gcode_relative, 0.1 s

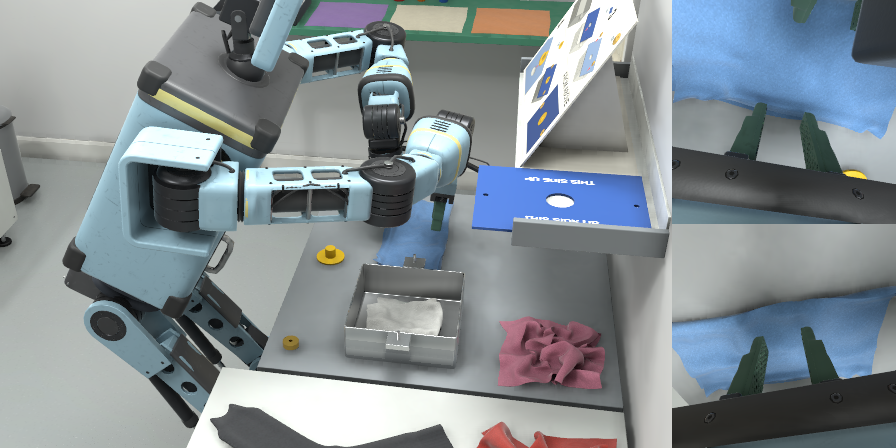R 471 130 53, -12 -1 -99, 0 -100 1, 36. L 376 155 53, 11 -1 -99, -11 -99 0, 36. Base. Camera 498 -1455 1041, -13 84 -53, 99 13 -2

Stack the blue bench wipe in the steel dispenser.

T1 G91 G1 X0.0 Y3.8 Z-0.3 A0.5 B0.0 C-1.2 S35.7
T2 G91 G1 X1.6 Y-2.1 Z-0.5 A-0.1 B-0.3 C1.5 S36.1
